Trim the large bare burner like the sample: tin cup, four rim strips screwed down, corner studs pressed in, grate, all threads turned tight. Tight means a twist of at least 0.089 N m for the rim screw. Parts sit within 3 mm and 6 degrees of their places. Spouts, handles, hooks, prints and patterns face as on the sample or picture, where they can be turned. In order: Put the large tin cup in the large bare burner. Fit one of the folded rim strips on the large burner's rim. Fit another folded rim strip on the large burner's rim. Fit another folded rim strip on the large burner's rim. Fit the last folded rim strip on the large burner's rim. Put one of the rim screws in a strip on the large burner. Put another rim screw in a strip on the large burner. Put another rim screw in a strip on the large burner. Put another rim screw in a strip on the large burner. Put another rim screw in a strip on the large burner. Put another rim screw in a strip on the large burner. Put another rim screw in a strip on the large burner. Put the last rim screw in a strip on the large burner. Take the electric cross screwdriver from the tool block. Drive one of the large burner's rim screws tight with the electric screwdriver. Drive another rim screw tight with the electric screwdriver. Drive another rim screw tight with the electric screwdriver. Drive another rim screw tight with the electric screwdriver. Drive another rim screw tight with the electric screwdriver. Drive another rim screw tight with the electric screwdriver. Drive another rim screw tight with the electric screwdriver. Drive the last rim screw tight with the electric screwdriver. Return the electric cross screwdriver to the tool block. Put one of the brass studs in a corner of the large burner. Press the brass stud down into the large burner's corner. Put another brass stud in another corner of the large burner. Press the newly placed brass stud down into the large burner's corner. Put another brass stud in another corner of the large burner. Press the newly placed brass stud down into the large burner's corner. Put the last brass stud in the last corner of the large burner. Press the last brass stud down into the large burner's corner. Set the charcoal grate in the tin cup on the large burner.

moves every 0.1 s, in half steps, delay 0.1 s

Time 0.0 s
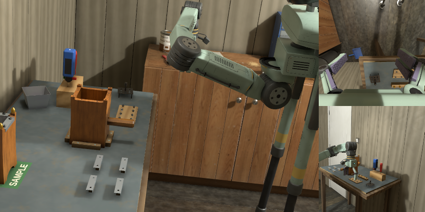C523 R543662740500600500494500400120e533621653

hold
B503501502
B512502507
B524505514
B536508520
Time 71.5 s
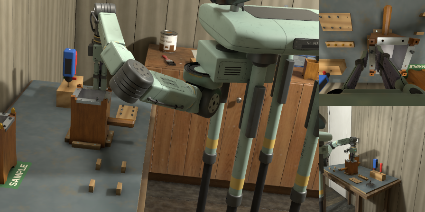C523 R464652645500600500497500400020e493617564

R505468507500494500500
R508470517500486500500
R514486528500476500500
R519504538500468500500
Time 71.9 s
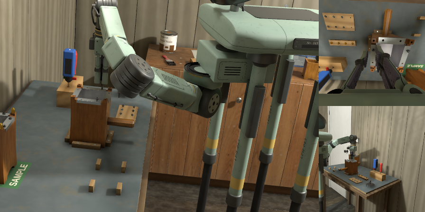C523 R465646648500600500504500400020e493612567

R522514544500464500500
R522518544500462500500e489480524
R520524544502464500500e477500523
R519528542502464500500e469514524
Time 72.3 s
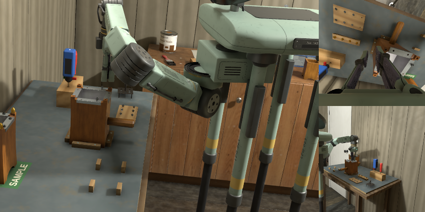C523 R469649657500600499531499405020e490608572

R516530532500464500500e472518520
R513528525500464500500e484508514
R511530523502464500500e483510512
R511536523500464500500e475520513
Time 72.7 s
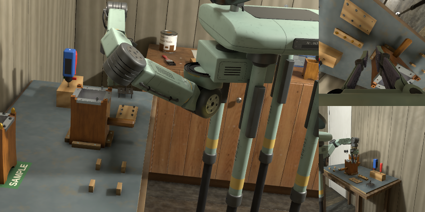C523 R473656664500600500555500416020e486610576

R511542525500464500500e470528516
R511542525500462500500e472528518
R511542525500462500500e478518517
R511542525502464500500e480518517
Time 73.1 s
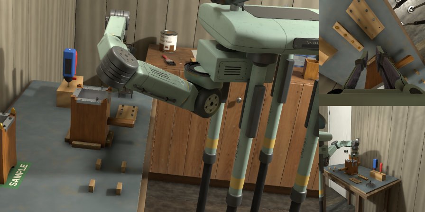C523 R475665669500600500575500434020e480615580

R513542525502464500500e476526519
R513540523500464500500e480516521
R511542525500462500500e487502522
R511540525500464502500e483510522
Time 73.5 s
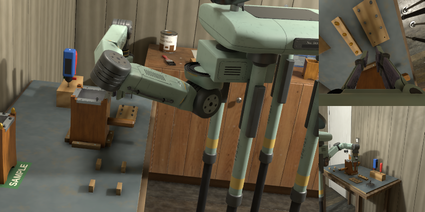C523 R478674674500600500590500457020e476618585

R513542523500464500500e477528523
R511542523500462500500e479522525
R509538523500464500500
R511534521502466500500
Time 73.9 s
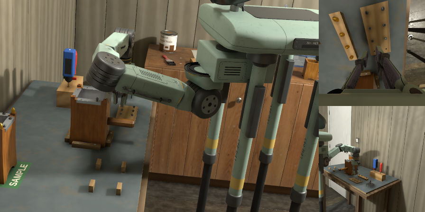C523 R480683679500600499599500484020e471621590

R508530513502478500500
R505526507
R501514504
R500504500
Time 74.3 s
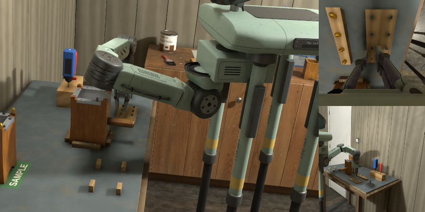C523 R481689682500600500600500497020e470622592

hold
R500500500
hold
hold
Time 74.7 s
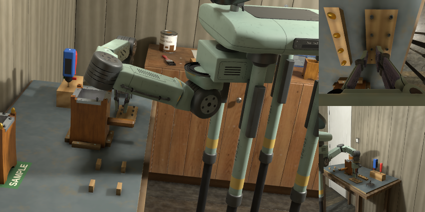C523 R481689682500600500600500497020e470622592

hold
R500510500
R500518500
R500522500
R498520502
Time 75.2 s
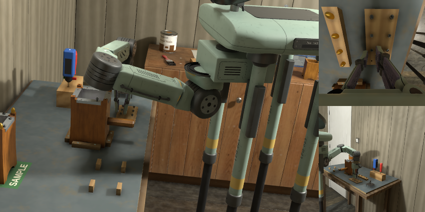C523 R481691682500600500600500497020e470624593

R500512502
hold
hold
R500500500500500502480
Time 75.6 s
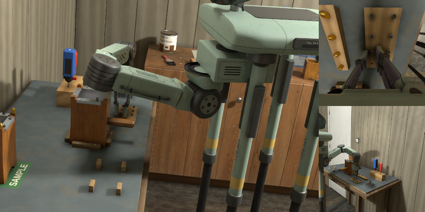C523 R481694682500600500600500497020e469624593

hold
hold
hold
hold
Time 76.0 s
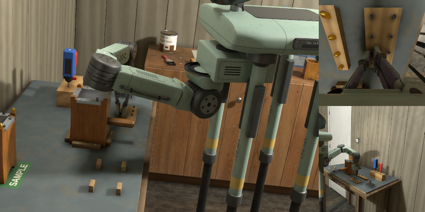C523 R481694682499600500600501497008e469624593

hold
hold
hold
hold
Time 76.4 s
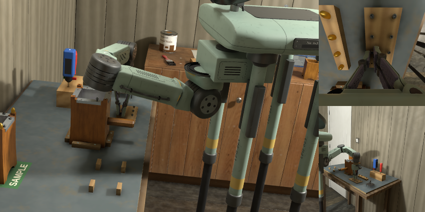C523 R481694682499600500600501497007e469624593

hold
R500486500
R498470498
R491444489
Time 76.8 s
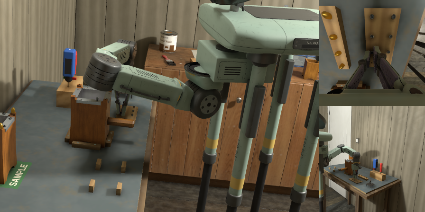C523 R481691682499600500600501497007e470623593

R483424478
R474416467
R464410456
R459412451
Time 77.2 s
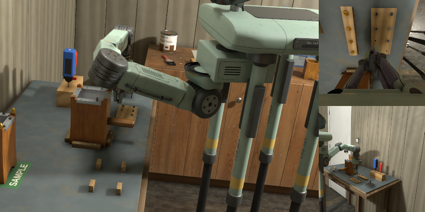C523 R476673676499600501600501497007e476617585

R459412449
R459412451
R457412449
R450426440
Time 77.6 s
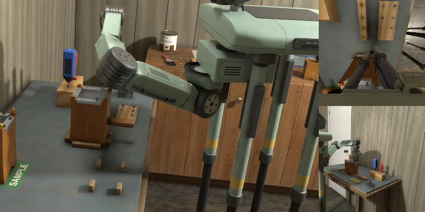C523 R467654665500600501600501497007e483614578

R443446431
R436470423
R433488418
R436500422498500500500e524510467
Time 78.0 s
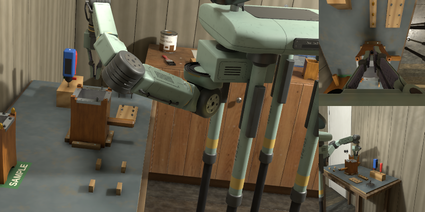C523 R454646649500600501600500496007e487616570

R441502429e529494474
R459508449e522494481
R478514473
R491512491
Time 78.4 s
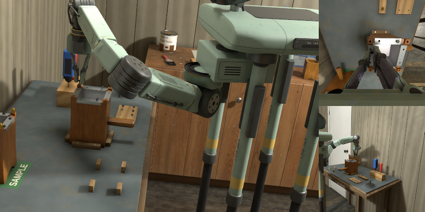C523 R446648638500600500600500496007e492616566

hold
hold
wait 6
R500506500
R500512500
